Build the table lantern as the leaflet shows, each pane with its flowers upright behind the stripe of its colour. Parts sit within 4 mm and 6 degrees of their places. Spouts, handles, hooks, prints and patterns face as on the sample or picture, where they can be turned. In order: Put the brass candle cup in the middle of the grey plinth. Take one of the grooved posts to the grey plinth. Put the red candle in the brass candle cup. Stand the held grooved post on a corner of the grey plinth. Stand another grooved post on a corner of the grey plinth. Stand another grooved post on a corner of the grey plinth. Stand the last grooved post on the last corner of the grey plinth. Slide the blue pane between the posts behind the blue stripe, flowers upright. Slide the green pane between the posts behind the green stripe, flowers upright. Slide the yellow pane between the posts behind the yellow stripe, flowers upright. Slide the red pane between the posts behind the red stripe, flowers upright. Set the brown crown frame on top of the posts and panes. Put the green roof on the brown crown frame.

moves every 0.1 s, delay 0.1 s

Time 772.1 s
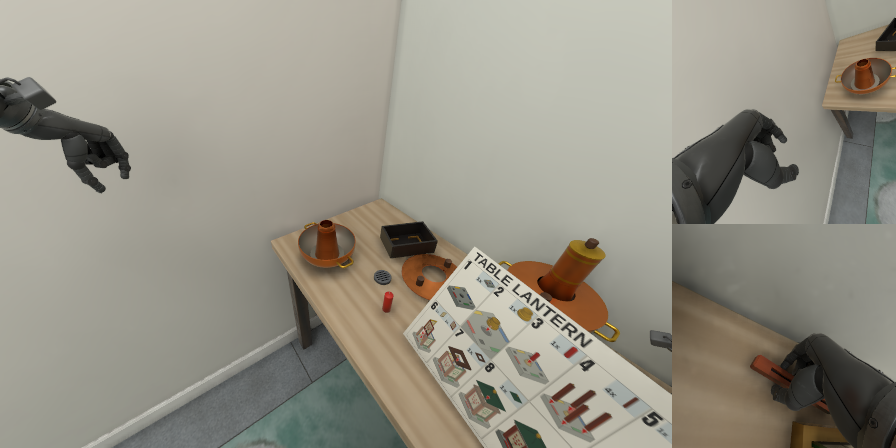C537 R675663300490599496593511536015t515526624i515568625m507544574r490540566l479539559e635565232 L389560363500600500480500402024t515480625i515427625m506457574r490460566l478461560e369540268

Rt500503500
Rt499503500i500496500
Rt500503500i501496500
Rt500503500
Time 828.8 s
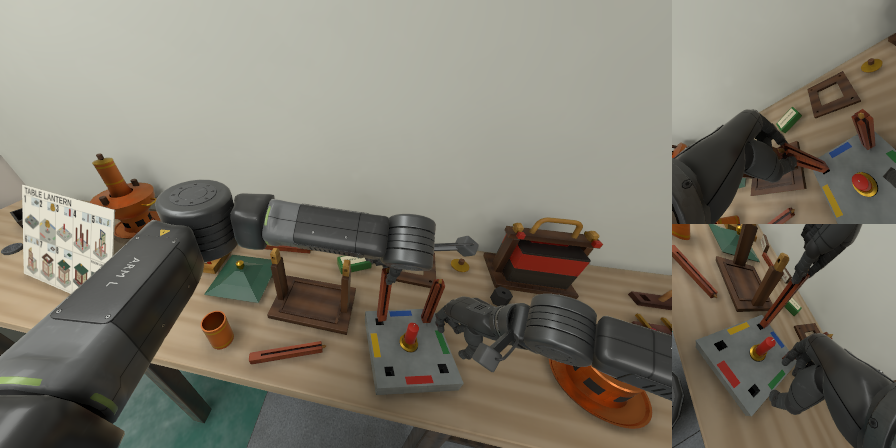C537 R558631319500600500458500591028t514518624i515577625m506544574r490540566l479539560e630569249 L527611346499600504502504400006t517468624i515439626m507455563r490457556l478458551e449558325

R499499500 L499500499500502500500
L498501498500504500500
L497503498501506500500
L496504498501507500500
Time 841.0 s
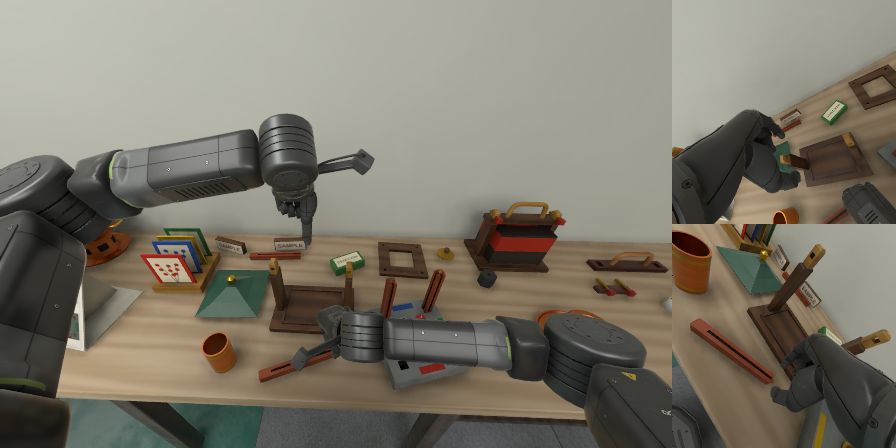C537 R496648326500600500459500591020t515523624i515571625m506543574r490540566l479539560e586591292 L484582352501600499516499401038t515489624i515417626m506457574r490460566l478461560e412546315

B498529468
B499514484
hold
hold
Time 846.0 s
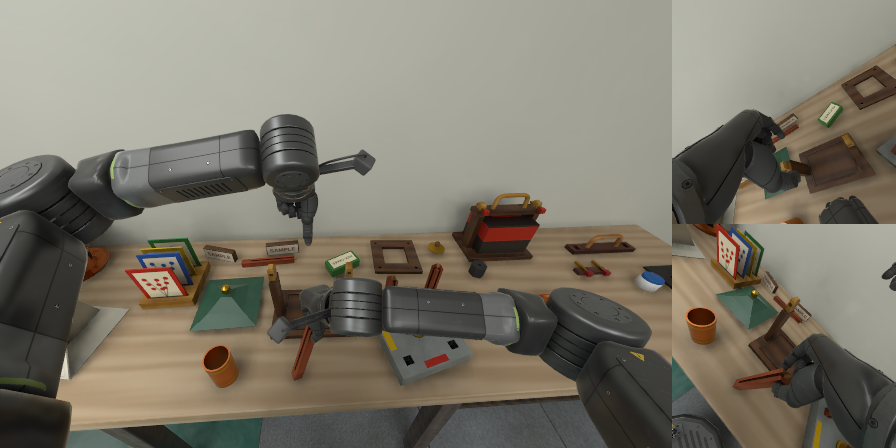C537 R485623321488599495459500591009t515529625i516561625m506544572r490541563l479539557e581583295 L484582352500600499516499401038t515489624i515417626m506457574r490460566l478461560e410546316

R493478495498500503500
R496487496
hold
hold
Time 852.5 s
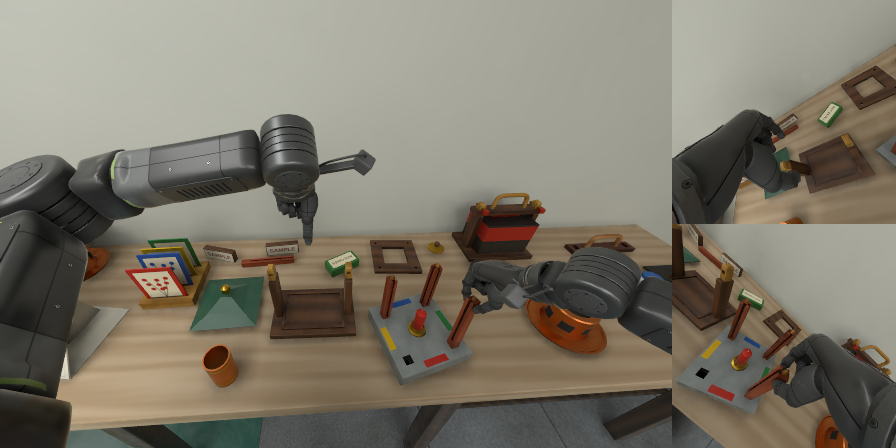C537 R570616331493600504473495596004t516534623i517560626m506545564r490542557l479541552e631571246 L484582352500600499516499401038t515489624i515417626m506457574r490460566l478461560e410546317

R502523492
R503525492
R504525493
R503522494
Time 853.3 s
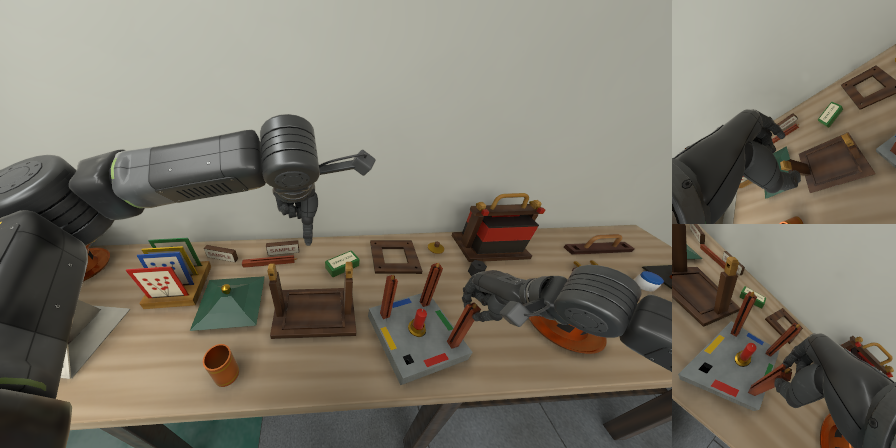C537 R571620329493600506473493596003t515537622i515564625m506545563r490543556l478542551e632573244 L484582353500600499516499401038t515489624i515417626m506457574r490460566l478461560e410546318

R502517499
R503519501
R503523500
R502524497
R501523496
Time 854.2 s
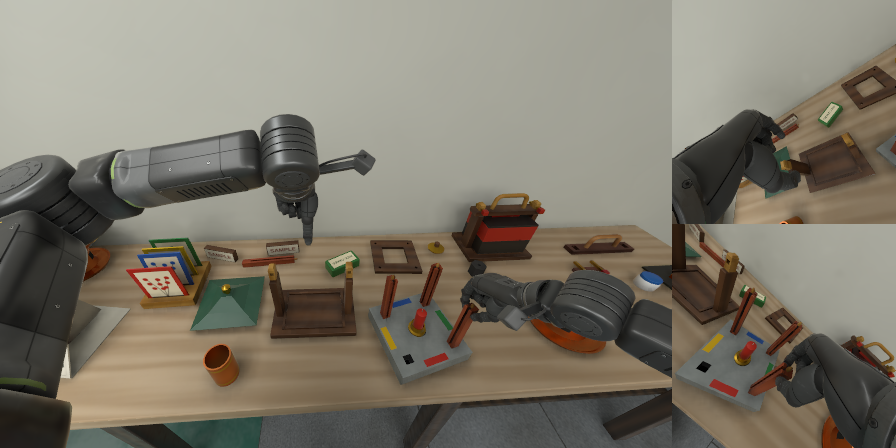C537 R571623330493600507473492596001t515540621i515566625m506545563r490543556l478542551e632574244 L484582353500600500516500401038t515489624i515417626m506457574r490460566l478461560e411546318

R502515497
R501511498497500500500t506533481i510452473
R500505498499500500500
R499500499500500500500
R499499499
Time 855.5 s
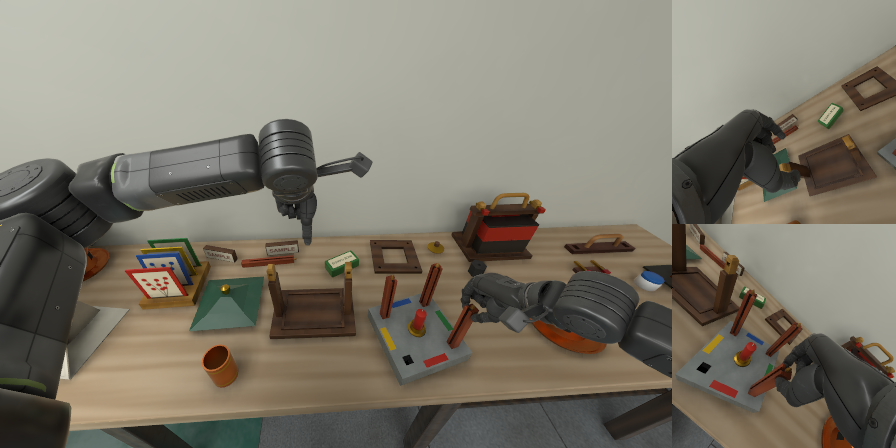C537 R570622329492599507473491596002t515538622i515565625m506545563r490543556l478542551e632573242 L483583354501600500516500401036t515488624i515418626m506457574r490460566l478461560e408547316

Rt500500499i500503500 L478544538505500494500t501500500i500503499
Rt500499499 L478545538506500493500t501494499i501508498m500500499r500500499l501499499
Rt500493500i500505499m500500502r500499501l500499501 L478544539506500493500t500499500i500503500m500499500r500500501l501500500e484523490
Rt500483502i500510499m500499505r500499502 L478545539506500493500t500497500e486522490
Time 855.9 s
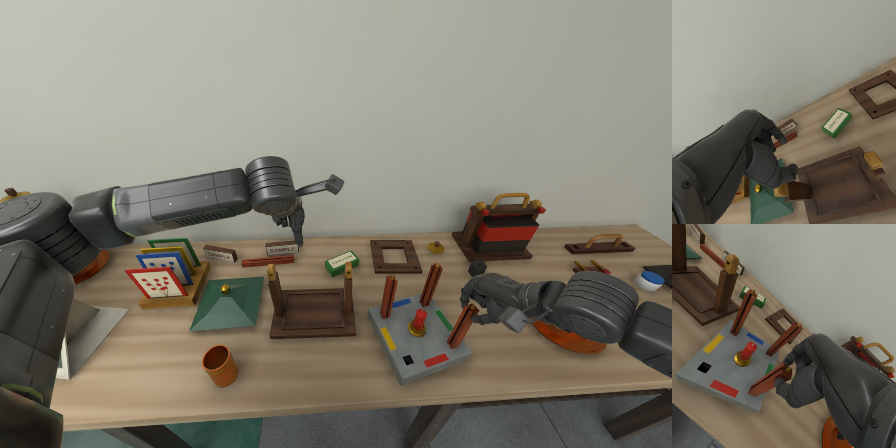C537 R571622329493599507473491596006t514536621i515569626m506545563r490543556l478542551e632573242 L476600368509599506516504401021t515479624i515430625m506457574r490460566l478461560e401558313

R500496500i500507500m500498507r500498506l501498505 L478545539506500493500t500501500i500498500m500500501r500500501e489522491
R499492500t501490502i500502500m500499507r500499504l500499503 L478545538506499493500t501492499i501507499m500500499r500500498l500500499e493523493
R499490501i500498500m500500506l501499506 L478545539506499493500t500499500i499500500m500500501r500500499l500499500e497523495
R499486500r500498503 L478545539506500493500t500498500i500502500m499500500e501523497
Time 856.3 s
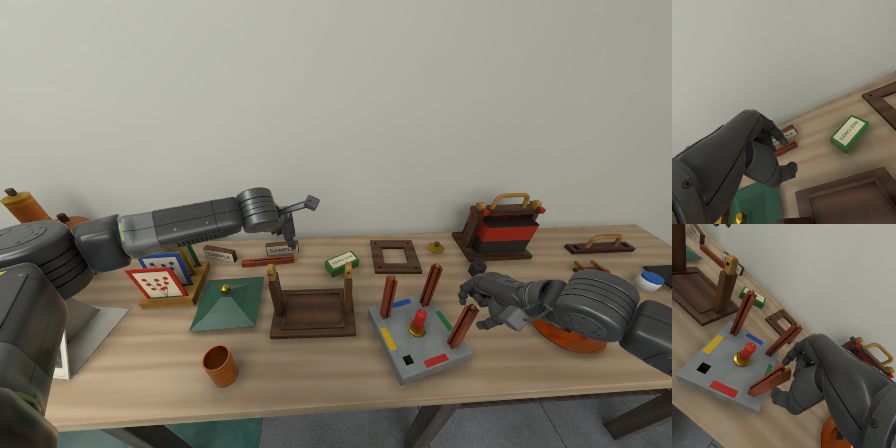C537 R571621329493599507473491596025t514520623i515577625m506543570r490541561l478540555e632573242 L468617384518598512517509402016t515475624i516433625m506456574r490460566l479461560e397566310

R500480500r500498503l501499504 L478545539506500493500t499502501i499497501m500500501r500500501e505523499
R501474498m500500501r500499503 L479545538506500493500e509523501
R506466495500501499500t500499500r500500502 L480547537506499493500
R514459490499501499500 L483547533506499494500l500501500
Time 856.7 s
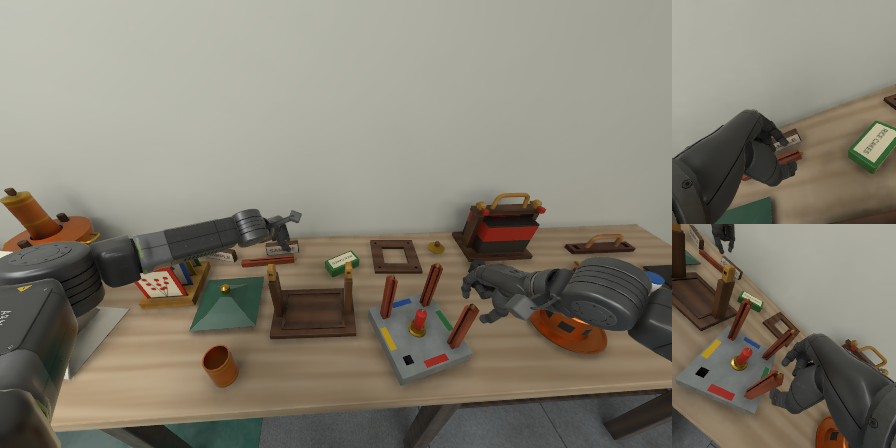C537 R571616330493599507473491596025t515520624i515575625m506544573r490539563l479539559e632571243 L461632397525595518518514403015t515474624i515433625m506457574r490460566l479460560e399575309

R525454484498501498500r500501501 L488541523504499495500
R534455479497501498500r500501501 L493529512503500497500
R542461473497501497500r500501501 L498515504
R546471470497502497500 L500506501
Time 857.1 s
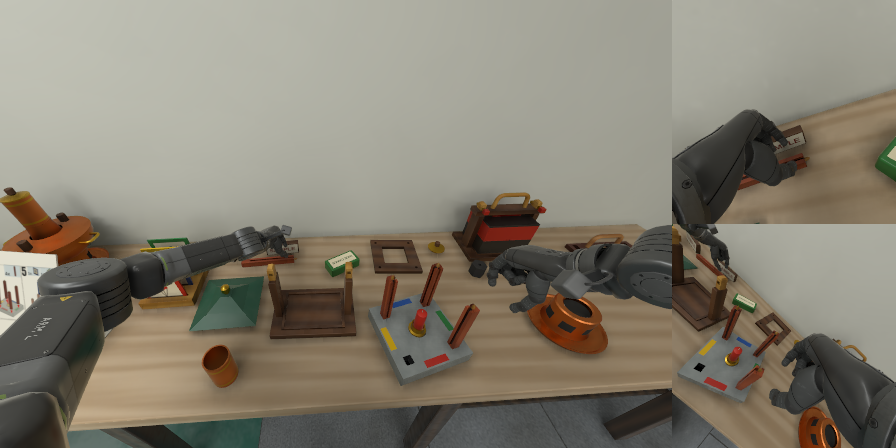C538 R579598324495600505474494596026t515519624i515575625m506543574r490540565l479539559e635564236 L455650409532592523519518403016t515475625i515432626m506457574r490460566l478461560e405583310

R547484471496502497500
R542493475496502497500
R530499482
R517499489
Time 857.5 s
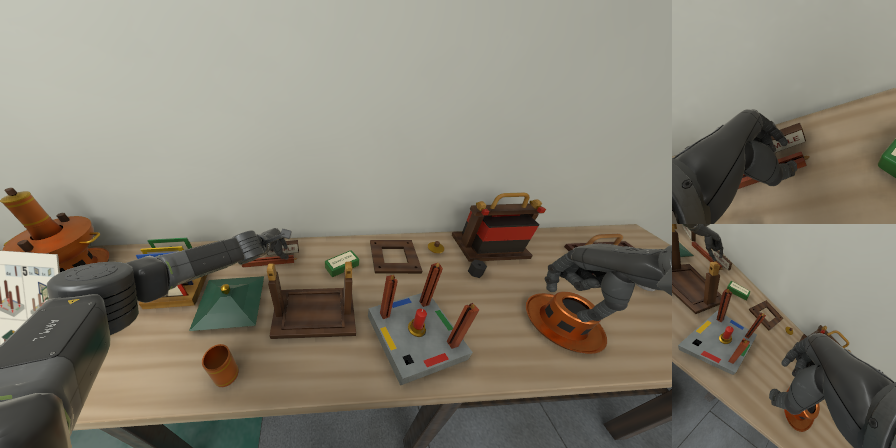C537 R594591315499600502476498597026t515519624i515575625m506543574r490540566l479539559e636560222 L455652409532591524519519404016t515475625i515432626m506457574r490460566l478461560e406585311

R507500495499500499500
hold
hold
hold
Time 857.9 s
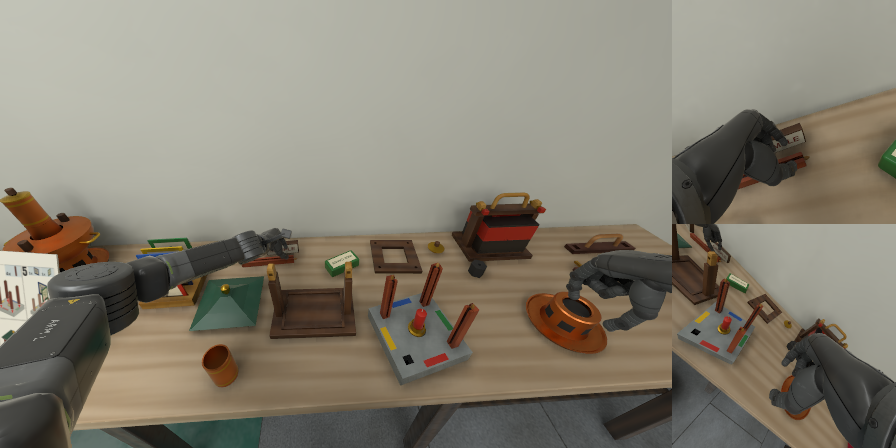C537 R601591311500600500477501597026t515519624i515575625m506543574r490540566l479539559e636559217 L455652409532591524519519404016t515475625i515432626m506457574r490460566l478461560e406585311

hold
hold
L498499499
hold
hold
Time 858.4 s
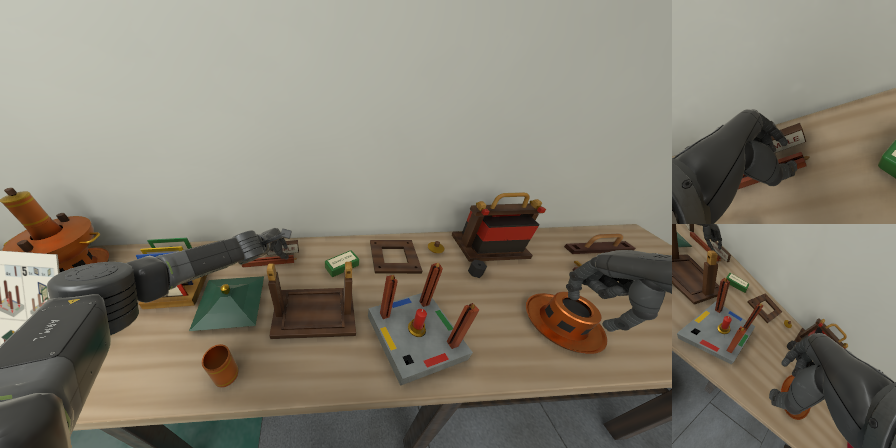C537 R601591311501600499477501597026t515519624i515575625m506543574r490540566l479539559e636559217 L455652409532591524519519404016t515475625i515432626m506457574r490460566l478461560e406585311

L499499500
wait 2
L501503500
L502509500
L504518501
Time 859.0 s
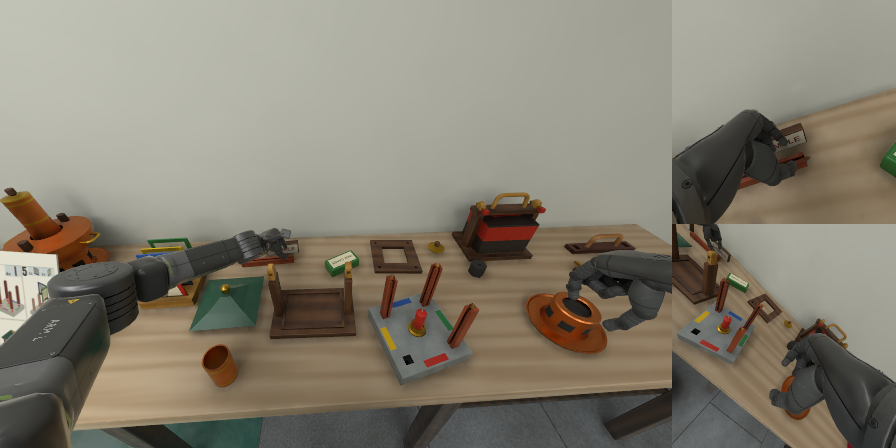C537 R601591311501600499477501597026t515519624i515575625m506543574r490540566l479539559e636559217 L455652410532592524519519404016t515475625i515432626m506457574r490460566l478461560e406585311

L505523502
L504521502
L503513502
hold
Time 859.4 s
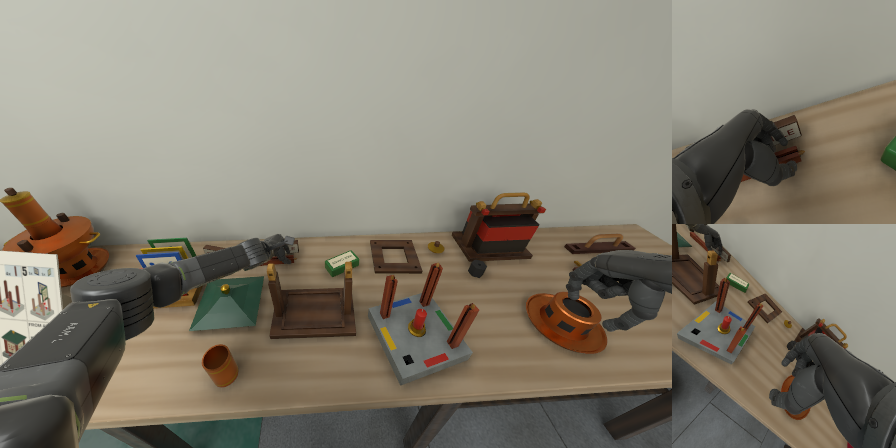C537 R601591311501600499477501597026t515519624i515575625m506543574r490540566l479539559e636559217 L456659410532591524519519404016t515475625i515432626m506457574r490460566l478461560e411590312

L500500500
hold
hold
Lt500494500i500507500
hold
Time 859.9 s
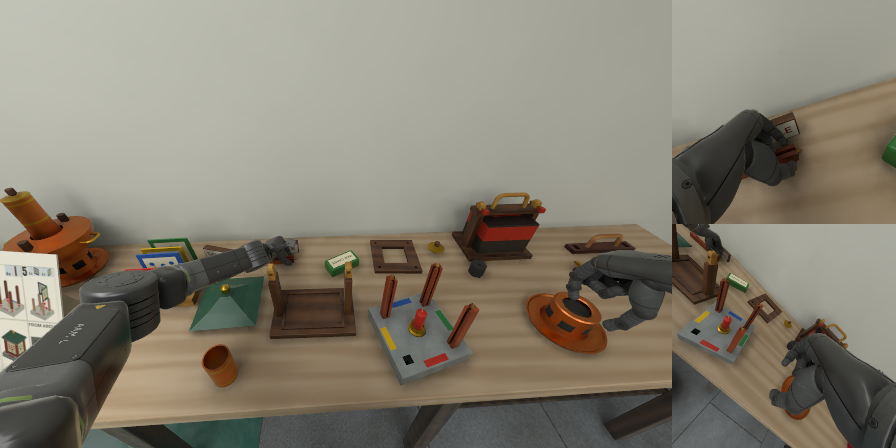C537 R601591311501600499477501597026t515519624i515575625m506543574r490540566l479539559e636559217 L457662411532591524519519404016t515475625i515432626m506457574r490460566l478461560e412591312

Li501507500
Lt500495500i501507500
Lt500498499i501504499m500500499r500500499l501500499
Lm500500498r500500498
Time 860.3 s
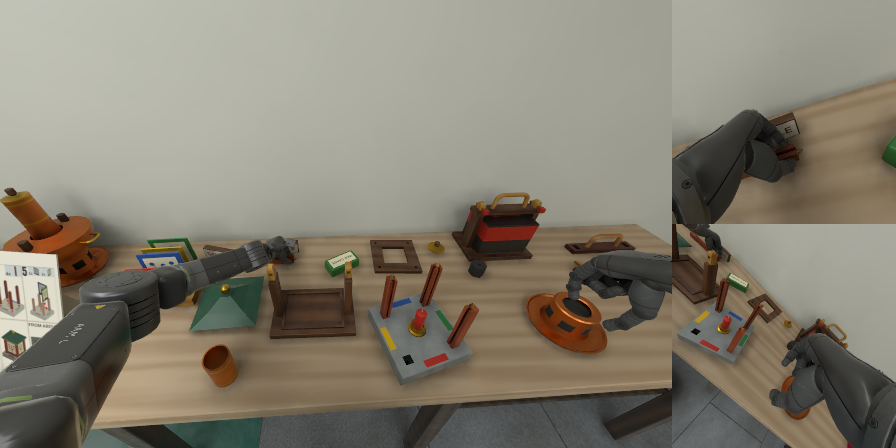C537 R601591311501600499477501597026t515519624i515575625m506543574r490540566l479539559e636559217 L457662411532591524519519404008t515470625i515438627m506457574r490460566l478461560e412591312

L499497499l500499498
L499492499m500500498
L499483499e493487502
L500472500
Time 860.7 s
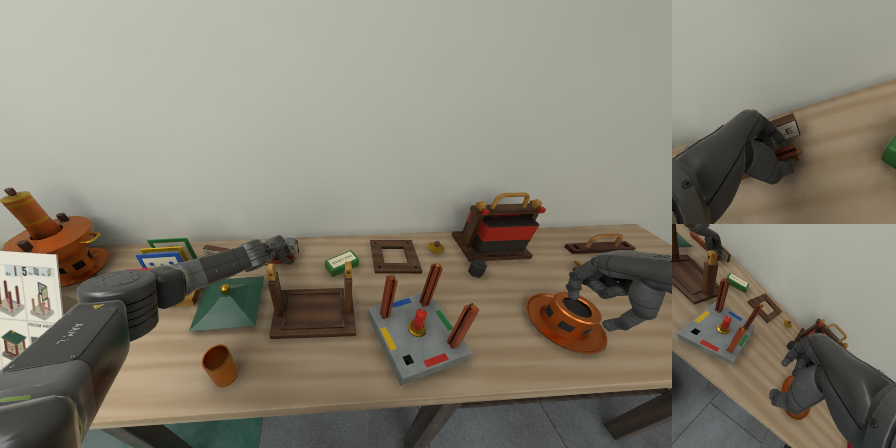C537 R601591311501600499477501597026t515519624i515575625m506543574r490540566l479539559e636559217 L457660411532591524519519404009t515471624i516439626m506456572r490460564l478460558e412590312

L499465499499500501500
L498463498498500503500
L496464497497499508500
L494466496495499513500
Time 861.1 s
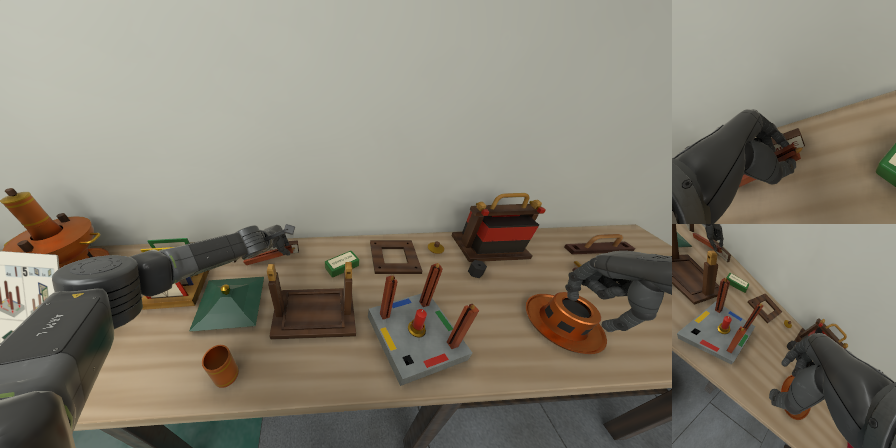C537 R601591311501600499477501597026t515519624i515575625m506543574r490540566l479539559e636559217 L457650411531592524519518404009t515471624i516439626m506456572r490460564l478460558e407583313

L493468494493498517500
L491470494492498518500
L491470493492498519500e507474509
L490470493491498519500e510473510
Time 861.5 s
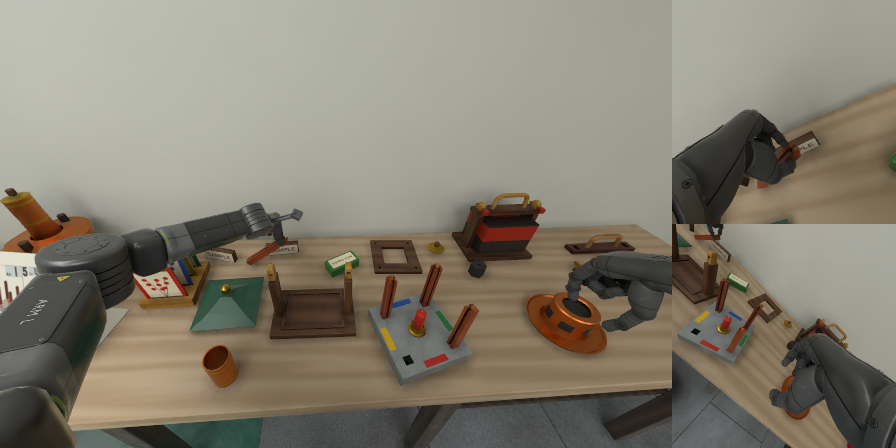C537 R601591311501600499477501597026t515519624i515575625m506543574r490540566l479539559e636559217 L453637409509598516518514403009t515471624i516439626m506456572r490460564l478460558e407574315

L491470493491498520500
R499498499 L491471494491498520500
R499498499 L491471494492498520500t502497499i500502499r500500499
L490471494492498519500
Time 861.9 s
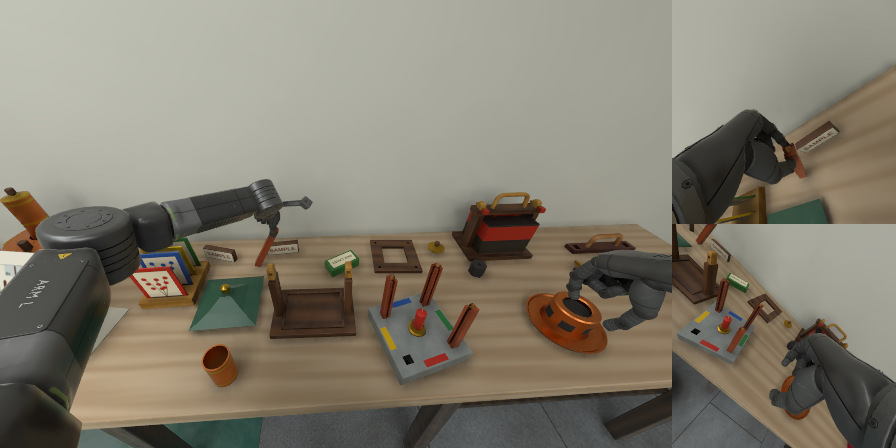C537 R601591311501600499477501597026t515519624i515575625m506543574r490540566l479539559e636559217 L448626406483598504518507402009t515471624i516439626m506456572r490460564l478460558e411564318

L491473494493498518500
L492477495494499515500
L495484496495499511500
L496491497t499498500
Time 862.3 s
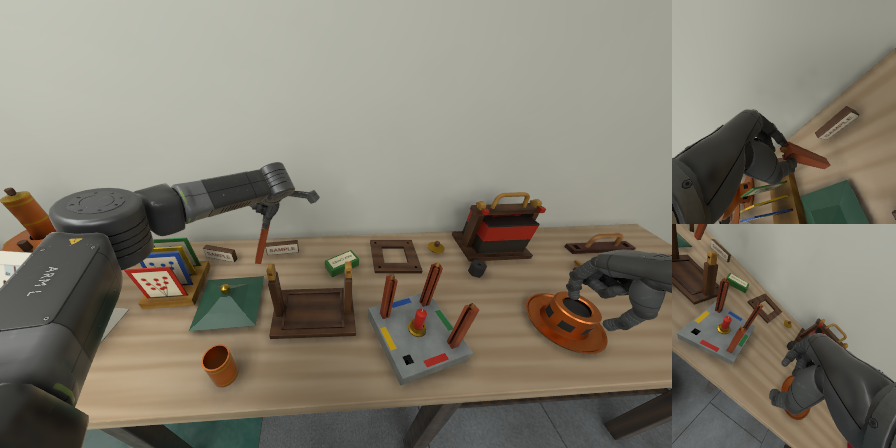C537 R601591311501600499477501597026t515519624i515575625m506543574r490540566l479539559e636559217 L444616404461592495519503402008t517471624i516438625m506456572r490460563l478460558e417559321

hold
L498499499500500501500
hold
hold
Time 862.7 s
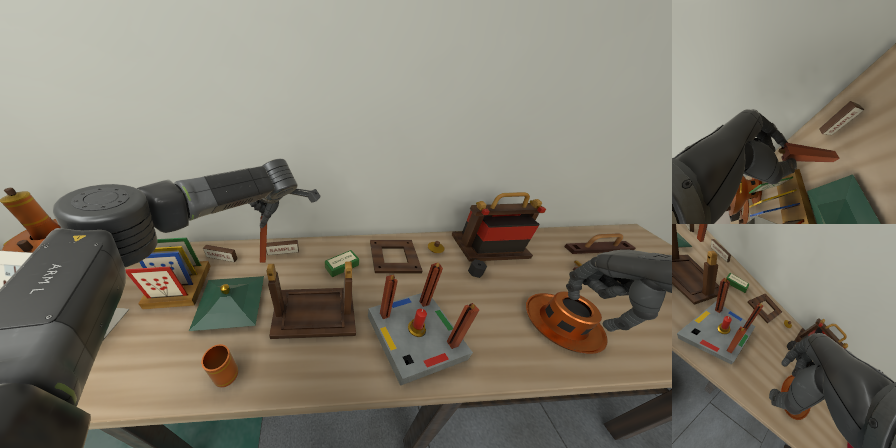C537 R601591311501600499477501597026t515519624i515575625m506543574r490540566l479539559e636559217 L444615403458591493520502402009t516471624i516439625m506456572r490460563l478460558e419557321

hold
L505492494500503499500t500492499i501506499l501500499
L512482488500506499500t500488497i501510497m500500497r500499498l501500498
L521469480500510498500t501484495i502514495r500500497
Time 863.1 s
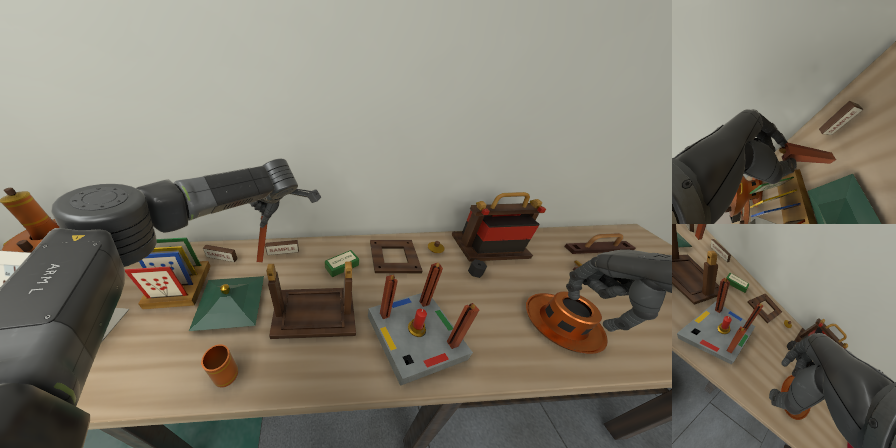C537 R601591311501600499477501597026t515519624i515575625m506543574r490540566l479539559e636559217 L445613402458591494517502402007t516470625i516439626m506456572r490460563l479460557e418557321

L528460474500512498500m500500497l500500498e487478493
L532455470500514497500i502515495m500500497r500500497l500499498e488474493
L534453469500515497500m500500497l500499498
L533454469499515497500m500500497r500499497l501499498
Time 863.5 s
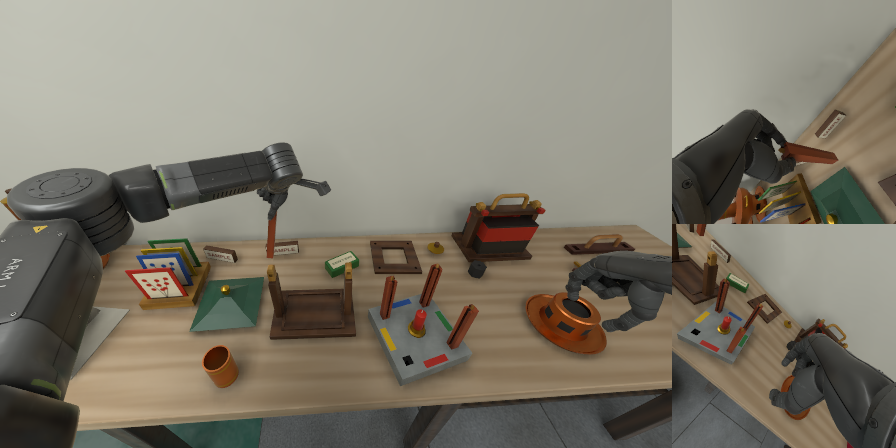C537 R601591311501600500477501597026t515519624i515575625m506543574r490540566l479539559e636559217 L456599393460592501501502400006t516469624i515439625m507456567r490460560l479460554e413550319

L533453469499515498500
L533454470499515498500t501486496m500500497r500499498l500499498
L533454469499515498500
L533453469499515497500e505476496
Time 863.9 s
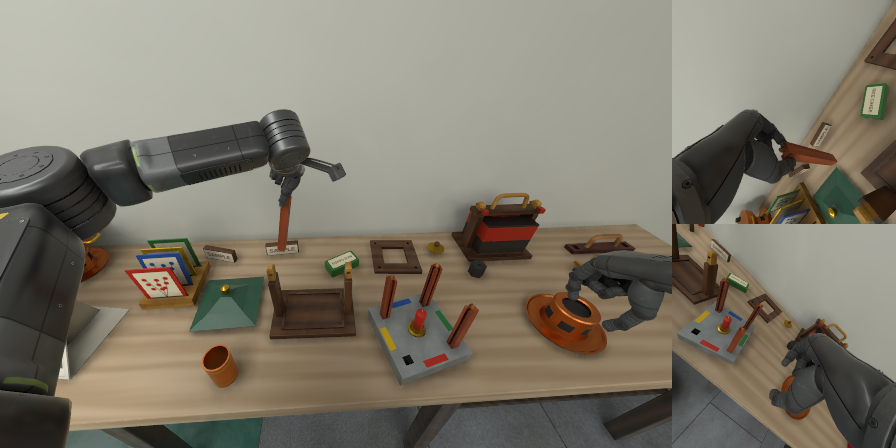C537 R601591311500600499477501597026t515519624i515575625m506543574r490540566l479539559e636559217 L467584383463593507484501401006t516469624i515439625m507456565r490459558l479459553e411543317

L533453469499515497500m500499499r499499499l500500499
L533453470498515497500
L534455469498515498500
L537461467498517498500
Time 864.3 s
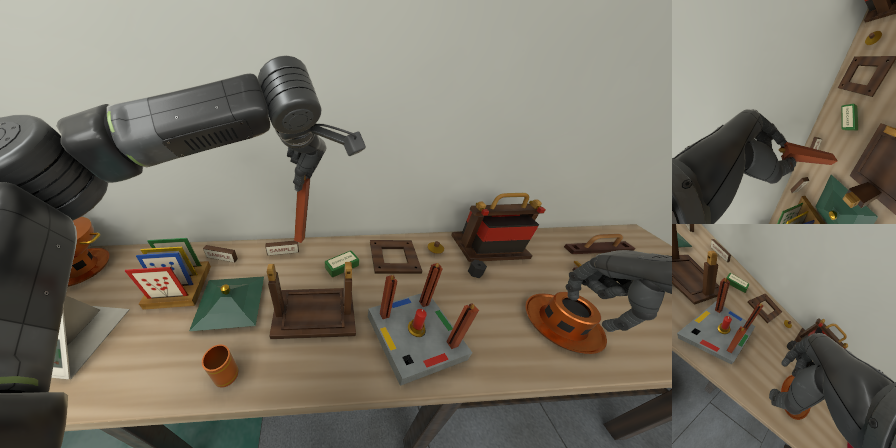C537 R601591311500600499477501597026t515519624i515575625m506543574r490540566l479539559e636559218 L481567372468594513464501407007t516469624i515439625m507455563r490458556l478458551e413534316

L540472464498518497500
L541493462498519497500e514495503
L540515463498518498500e511503505
L536533467498517498500e511512508
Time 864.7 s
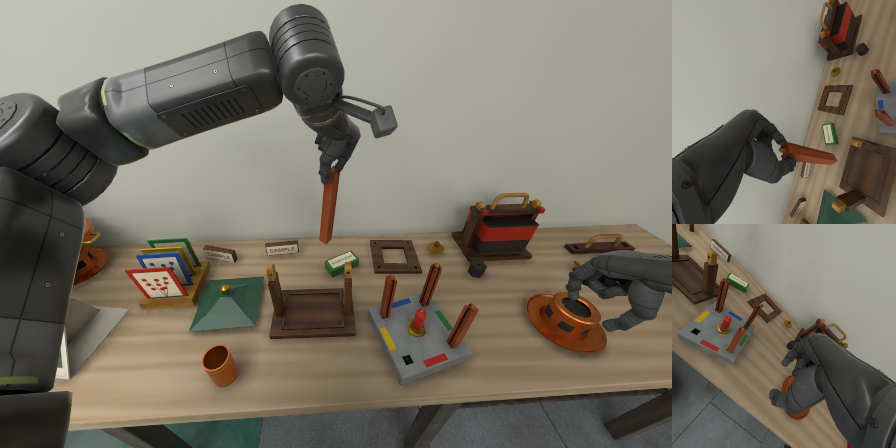C537 R601591311500600499477501597026t515519624i515575625m506543574r490540566l479539559e636559218 L498557357475595518441500419007t516469624i515439625m507455563r489458556l478458551e419529316

L534541469497516498500e510519510
L533544471497515498500e511519510
L533545470498515498500
L533544471498515498500
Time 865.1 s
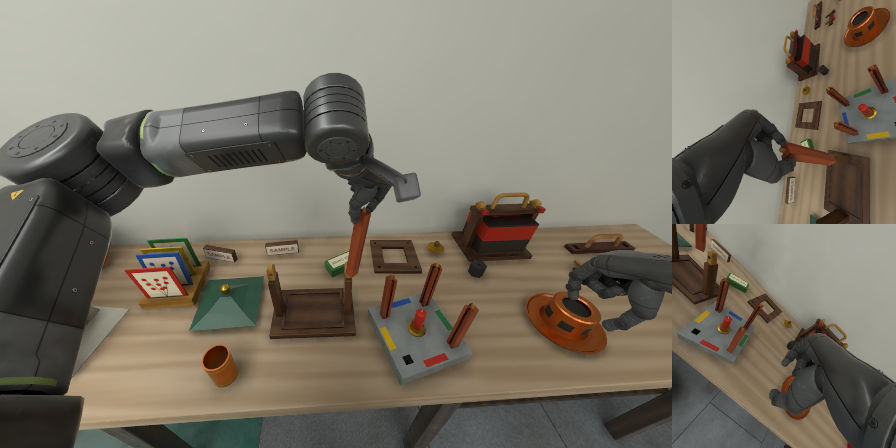C537 R601591311501600499477501597026t515519624i515575625m506543574r490540566l479539559e636559218 L512572346481596520426499433007t516469624i515439625m507455563r489458556l478458551e423535319

L533545470498515498500
L533544471498515498500
L532544470498515499500
L532544471498515499500
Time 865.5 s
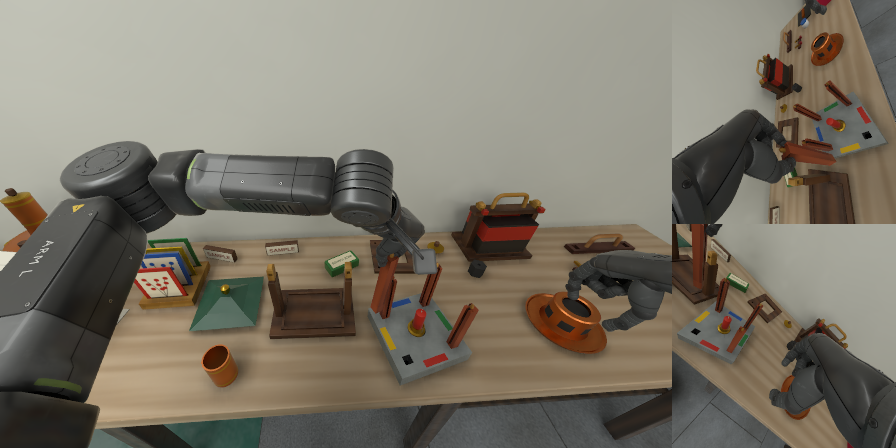C537 R601591311501600499477501597026t515519624i515575625m506543574r490540566l479539559e635559218 L525590335487597521414499449007t516469624i515439625m507455563r489458556l478458551e430543323

L532544471497514499500e526526506
Re500498498 L529540474498513499500e526523505
L524535478498511499500e523519502
L514521487499507499500e513514501
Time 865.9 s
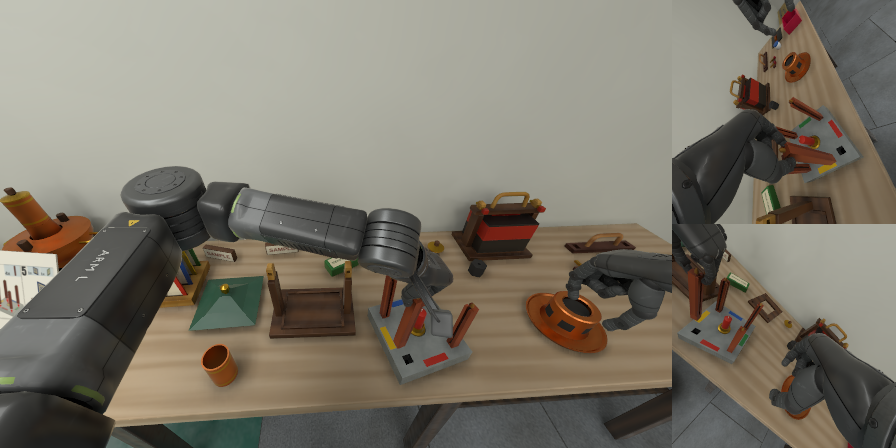C537 R601591311501600499477501597026t515519624i515575625m506543574r490540566l479539559e635559218 L536604325491598519407498464007t516469624i515439625m507455563r489458556l478458551e441553325

L505510494e507508500
L500501499
hold
hold
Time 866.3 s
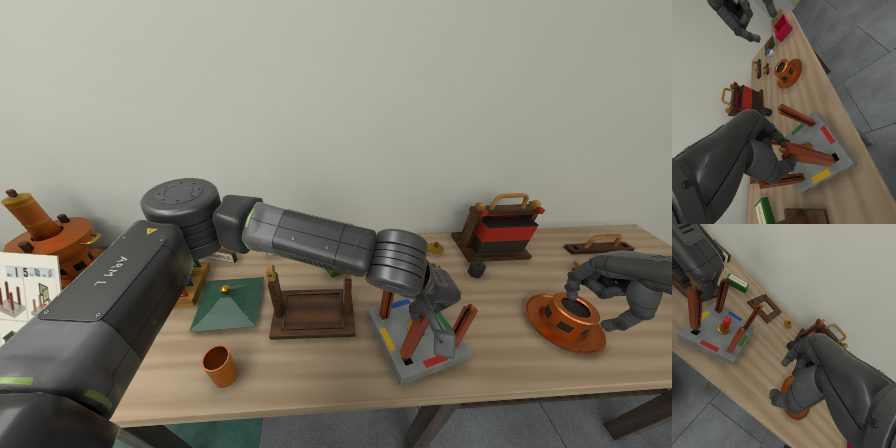C537 R601592312501600500477501597026t515519624i515575625m506543574r490540566l479539559e635559218 L540611322493598519405499470007t516469624i515439625m507455563r489458556l478458551e444557326

hold
hold
L499502499499500499500
L499504500499501498500
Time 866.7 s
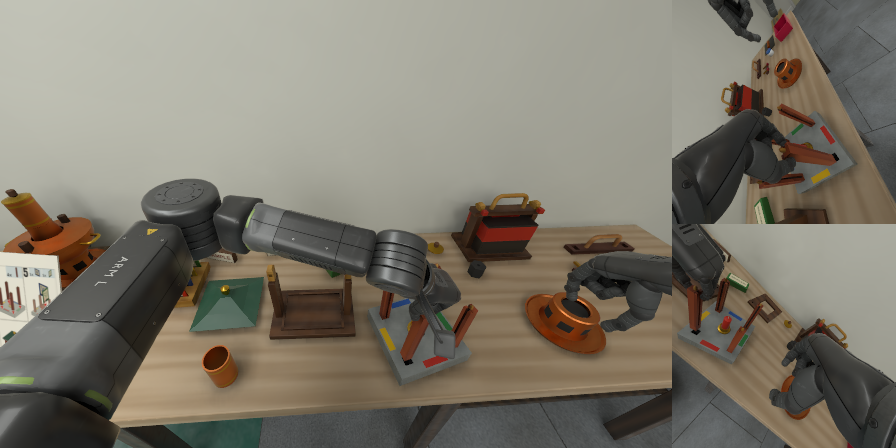C537 R601592312500600499477501597026t515519624i515575625m506543574r490540566l479539559e635559218 L541611322492598519405499470007t516469624i515439625m507455563r489458556l478458551e444557326

L499506500498501498500
L499505500499500498500
L499504499499500499500
hold
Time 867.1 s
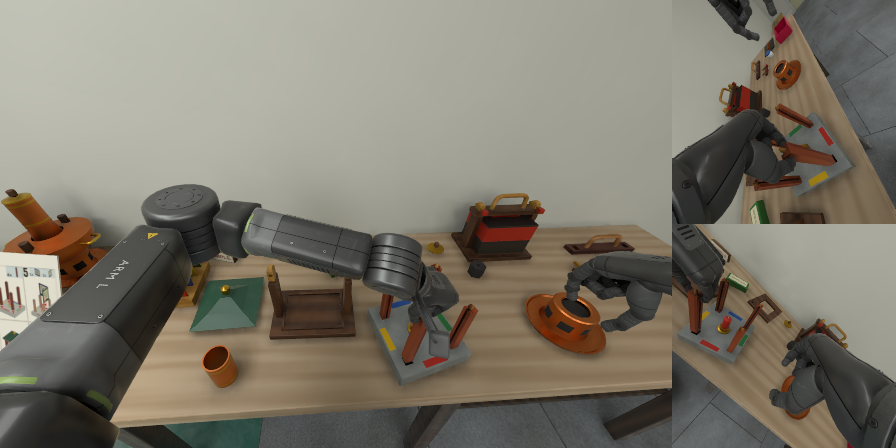C537 R601592312501600499477501597026t515519624i515575625m506543574r490540566l479539559e635559218 L541613322495598517405500470007t516469624i515439625m507455563r489458556l478458551e443560326

hold
L499499500500500499500
hold
hold
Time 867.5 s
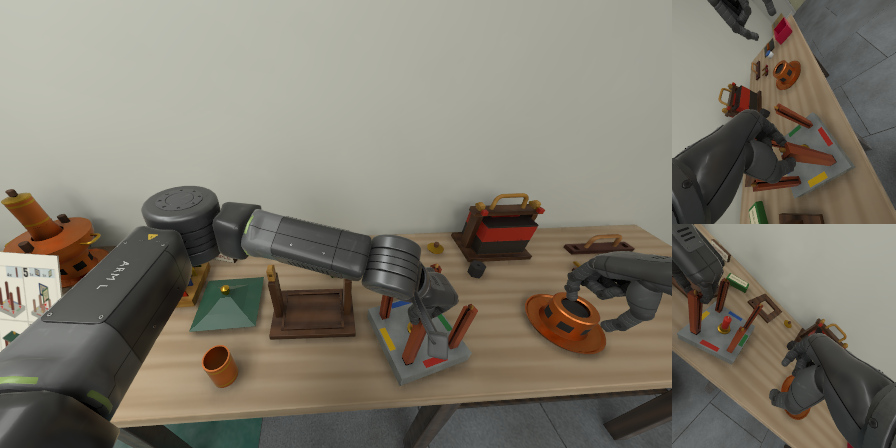C537 R601592312500600499477501597026t515519624i515575625m506543574r490540566l479539559e635559218 L541614322496598517404501470007t516469624i515439625m507455563r489458556l478458551e443560326

hold
hold
L500499499
L500500500
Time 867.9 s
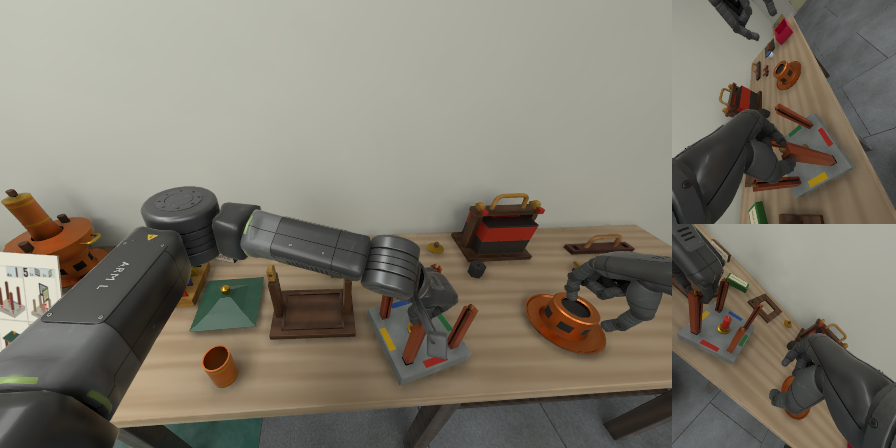C537 R601592312501600499477501597026t515519624i515575625m506543574r490540566l479539559e635559218 L541614322496598517404501470007t516469624i515439625m507455563r489458556l478458551e442561326

hold
L499503500
L499505499
L498505499500499501500
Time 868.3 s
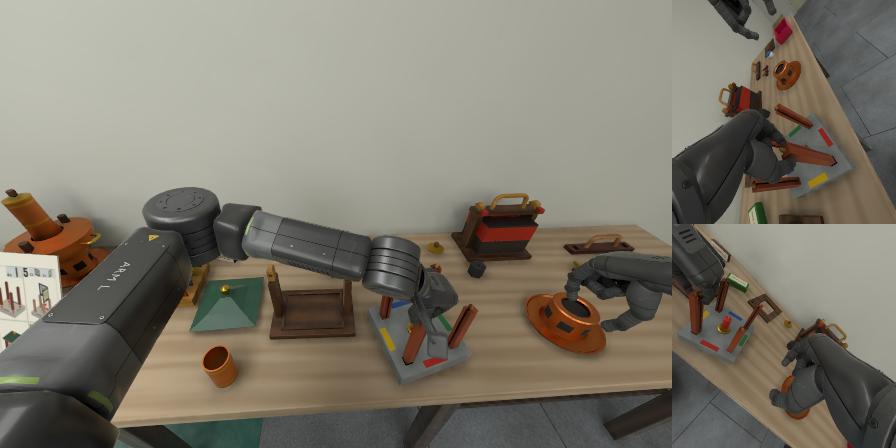C537 R601592312501600499477501597026t515519624i515575625m506543574r490540566l479539559e635559218 L541615322496598517404501470007t516469624i515439625m507455563r489458556l478458551e443561326

L499503499
hold
hold
L498501500
hold
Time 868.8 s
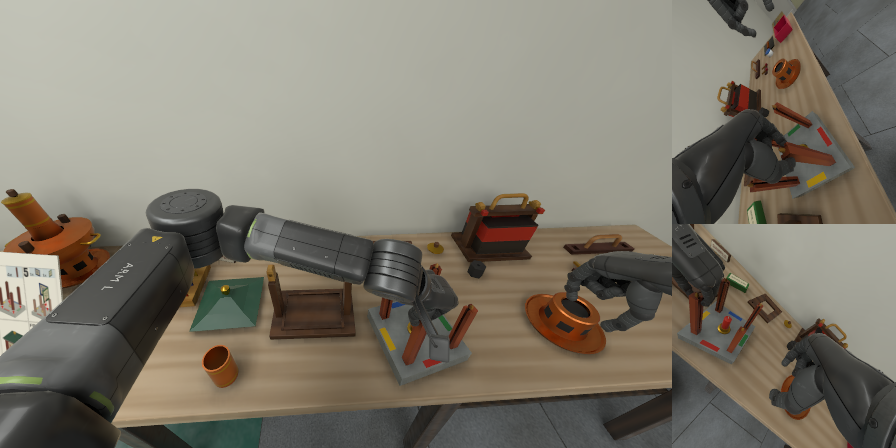C537 R601592312501600500477501597026t515519624i515575625m506543574r490540566l479539559e635559218 L541616322495598517405500470007t515469624i515439625m507455563r489458556l478458551e443562326

hold
L496504501t502475490i505525489m500500501l501500501
L495507501t504461481i508538479r500500501
L493511500t506457476i510542474r500499500
L493515499
L492519498i510543473m500500499l500500499
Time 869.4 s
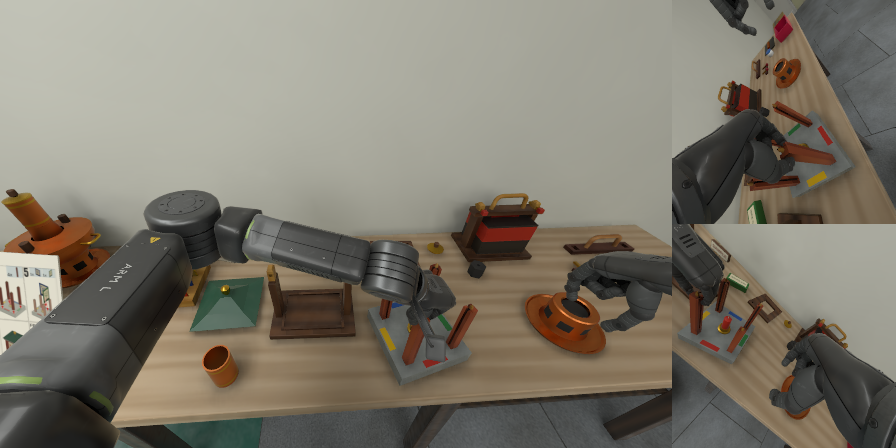C537 R601592312501600500477501597026t515519624i515575625m506543574r490540566l479539559e636559218 L541617323496598517405501470005t514467623i515439625m507455563r490458557l479458552e442562326

L492522498
L491524498
L491523499
L493520499
